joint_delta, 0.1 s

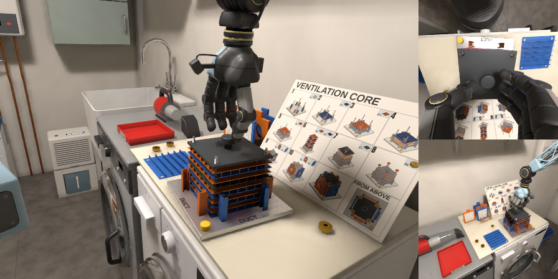R joints 51 21 37 118 -12 44 -73, 579 -169 208, 4 7 -100, 42 90 8, 44, tips 0 -35 176, 30 32 178, 0 33 178, -30 33 178. Torso joints 530. Base. Camera 92 -519 402, 71 60 -36, 65 -76 3

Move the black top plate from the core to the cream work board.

R493513492509490479507501t500499500i500500500m500499500r500499500 B500500500
